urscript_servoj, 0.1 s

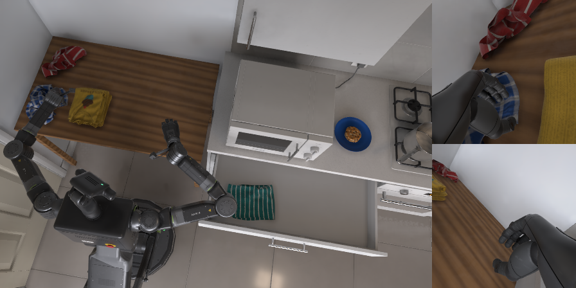R joints 109 73 -77 130 68 -55 43, 492 -206 1021, 39 17 -91, 83 37 42, 29, tips 15 24 124, 21 69 125, 4 69 125, -12 69 122, -27 71 109. L joints 86 50 -77 67 48 -70 63, 669 453 800, 1 1 -100, -76 -65 -1, 37, tips 15 -21 124, 21 -72 125, 4 -73 125, -12 -73 122, -27 -75 109. Torso joints 179. Base. Camera -52 -452 2441, 34 0 -94, 14 -99 5
servoj([1.9019, 1.2798, -1.3464, 2.2675, 1.1845, -0.9545, 0.7475]) # right
rq_move(177) # right
set_thumb([0.015, 0.024, 0.124]) # right
set_index([0.021, 0.069, 0.125]) # right
set_middle([0.004, 0.069, 0.125]) # right
set_ring([-0.012, 0.069, 0.122]) # right
set_little([-0.027, 0.071, 0.109]) # right
servoj([1.5077, 0.8659, -1.3431, 1.1645, 0.8346, -1.2157, 1.0986]) # left
rq_move(157) # left
set_thumb([0.015, -0.021, 0.124]) # left
set_index([0.021, -0.072, 0.125]) # left
set_middle([0.004, -0.073, 0.125]) # left
set_ring([-0.012, -0.073, 0.122]) # left
set_little([-0.027, -0.075, 0.109]) # left
set_torso([0.179])
set_base([0.000, 0.000, 0.0000])

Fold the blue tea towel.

set_thumb([0.015, 0.025, 0.124]) # right
set_middle([0.004, 0.069, 0.126]) # right
servoj([1.4965, 0.8617, -1.3433, 1.1556, 0.8291, -1.2029, 1.1017]) # left
set_thumb([0.015, -0.020, 0.124]) # left
set_index([0.021, -0.073, 0.125]) # left
set_ring([-0.013, -0.073, 0.122]) # left
set_base([0.000, 0.000, 0.0002])
